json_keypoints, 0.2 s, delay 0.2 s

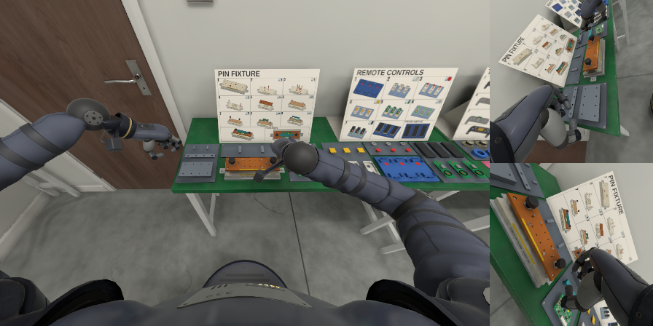R 489 -136 894, 21 -34 -92, 93 36 8, 18, tips 16 23 106, 17 69 107, 6 44 74, -10 40 66, -21 39 59. L 493 262 925, 0 -1 -100, -58 81 -1, 11, tips 18 -28 106, 17 -66 108, 7 -43 74, -10 -40 66, -21 -39 59. Base. Head 0 52. Camera 125 0 1347, 62 0 -79, 0 -100 0
{"right": {"points": [463.9, -95.6, 1004.0, 471.3, -142.8, 892.2, 506.8, -129.0, 895.3], "thumb": [16.5, 23.0, 106.1], "index": [17.1, 68.7, 107.5], "middle": [5.9, 43.6, 74.0], "ring": [-10.3, 40.4, 65.9], "little": [-21.2, 39.2, 59.3]}, "left": {"points": [492.4, 262.8, 1044.7, 483.6, 274.9, 924.6, 501.9, 249.3, 924.8], "thumb": [17.5, -28.1, 106.1], "index": [17.4, -65.9, 108.3], "middle": [6.5, -43.2, 74.1], "ring": [-9.6, -40.1, 65.9], "little": [-21.2, -38.9, 59.3]}, "base": [0.0, 0.0, 0.000], "head": [0.000, 0.908]}

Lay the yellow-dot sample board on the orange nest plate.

{"right": {"points": [469.2, -203.4, 1007.4, 466.6, -230.5, 889.6, 496.1, -224.9, 891.5], "thumb": [17.8, 29.2, 106.2], "index": [17.2, 63.7, 107.8], "middle": [5.9, 43.7, 74.0], "ring": [-10.3, 40.4, 65.7], "little": [-21.5, 38.6, 58.8]}, "left": {"points": [492.3, 262.6, 1044.7, 483.5, 274.8, 924.6, 501.9, 249.1, 924.8], "thumb": [17.4, -28.0, 106.1], "index": [17.3, -65.9, 108.2], "middle": [6.5, -43.3, 74.3], "ring": [-9.7, -40.0, 65.8], "little": [-21.1, -38.8, 59.0]}, "head": [-0.002, 0.908]}
